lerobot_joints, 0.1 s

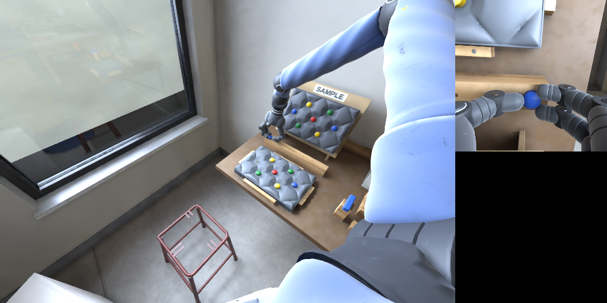R joints -63 132 20 87 -39 19 106, 780 -616 52, 4 1 -100, 93 36 4, 15, tips 0 -21 158, 15 16 160, -15 16 159. Torso joints 747. Base. Head -25 44. Camera 131 -43 766, 64 -30 -70, -42 -91 0
{"j1.pos": -63.0, "j2.pos": 132.1, "j3.pos": 20.2, "j4.pos": 86.9, "j5.pos": -39.2, "j6.pos": 18.8, "j7.pos": 106.3, "grip.pos": 10, "thumb_x.pos": 0.0, "thumb_y.pos": -21.0, "thumb_z.pos": 157.5, "index_x.pos": 15.2, "index_y.pos": 16.3, "index_z.pos": 159.6, "middle_x.pos": -15.2, "middle_y.pos": 16.5, "middle_z.pos": 159.5, "t1.pos": 747.2, "forward.pos": 0.0, "left.pos": 0.0, "turn_left.pos": 0.0, "pan.pos": -24.9, "tilt.pos": 44.4}

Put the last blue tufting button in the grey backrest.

{"j1.pos": -62.0, "j2.pos": 131.9, "j3.pos": 20.0, "j4.pos": 87.4, "j5.pos": -39.8, "j6.pos": 18.9, "j7.pos": 106.3, "grip.pos": 0, "thumb_x.pos": 0.0, "thumb_y.pos": -16.1, "thumb_z.pos": 155.7, "index_x.pos": 15.2, "index_y.pos": 12.6, "index_z.pos": 157.3, "middle_x.pos": -15.2, "middle_y.pos": 10.6, "middle_z.pos": 156.9, "t1.pos": 747.2, "forward.pos": 0.1, "left.pos": 0.0, "turn_left.pos": 0.0, "pan.pos": -24.9, "tilt.pos": 44.4}
